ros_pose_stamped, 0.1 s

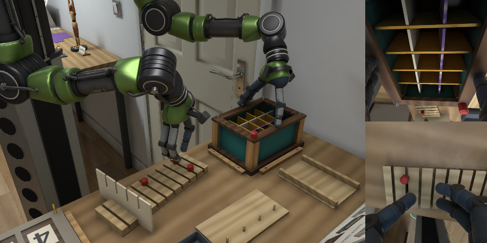R 444 -158 106, 0 -4 -100, -28 -96 4, 26, tips 0 -22 145, 12 21 147, -12 21 147. L 619 69 123, -25 -22 -94, 72 -69 -3, 126, tips 0 75 145, 12 -74 146, -12 -74 147. Base. Camera 658 -795 566, -26 83 -49, 96 29 -2
right_pose: {position: {x: 0.4445, y: -0.1580, z: 0.1064}, orientation: {x: 0.990, y: -0.141, z: 0.002, w: 0.019}}
right_gripper: {position: 0.0261}
right_thumb: {thumb_x: 0.0000, thumb_y: -0.0222, thumb_z: 0.1455}
right_index: {index_x: 0.0115, index_y: 0.0213, index_z: 0.1470}
right_middle: {middle_x: -0.0115, middle_y: 0.0206, middle_z: 0.1465}
left_pose: {position: {x: 0.6188, y: 0.0691, z: 0.1232}, orientation: {x: 0.906, y: 0.388, z: -0.163, w: 0.053}}
left_gripper: {position: 0.1261}
left_thumb: {thumb_x: 0.0000, thumb_y: 0.0752, thumb_z: 0.1454}
left_index: {index_x: 0.0115, index_y: -0.0741, index_z: 0.1464}
left_middle: {middle_x: -0.0115, middle_y: -0.0742, middle_z: 0.1469}
base: {forward: 0.0000, left: 0.0000, turn_left: 0.000}

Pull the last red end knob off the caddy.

right_pose: {position: {x: 0.5144, y: -0.1147, z: 0.1337}, orientation: {x: 0.990, y: -0.139, z: 0.002, w: 0.009}}
right_gripper: {position: 0.0262}
right_thumb: {thumb_x: 0.0000, thumb_y: -0.0221, thumb_z: 0.1455}
right_index: {index_x: 0.0115, index_y: 0.0214, index_z: 0.1470}
left_pose: {position: {x: 0.6170, y: 0.0694, z: 0.1146}, orientation: {x: 0.906, y: 0.386, z: -0.164, w: 0.060}}
left_gripper: {position: 0.1172}
left_thumb: {thumb_x: 0.0000, thumb_y: 0.0685, thumb_z: 0.1481}
left_index: {index_x: 0.0115, index_y: -0.0534, index_z: 0.1522}
left_middle: {middle_x: -0.0115, middle_y: -0.0745, middle_z: 0.1470}
base: {forward: 0.0002, left: 0.0000, turn_left: 0.000}
